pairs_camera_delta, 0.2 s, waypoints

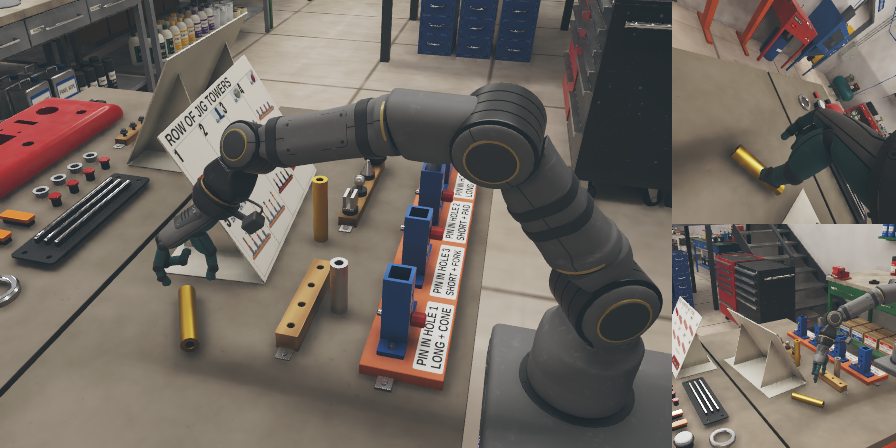R -211 74 843, -1 81 58, -98 12 -17, 32, tips 13 8 105, 13 69 105, 5 37 62. Base. Camera 1521, 0 -84 -54

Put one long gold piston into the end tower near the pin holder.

position x=-9 y=+48 z=+22 rotation rx=+1.6 ry=-1.7 rz=-0.6 grip=-1 thumb thumb_x=+0 thumb_y=+2 thumb_z=+0 index index_x=+0 index_y=-1 index_z=+0 middle middle_x=+0 middle_y=+0 middle_z=-1 | base forward=+0 left=+0 turn_left=+0.0
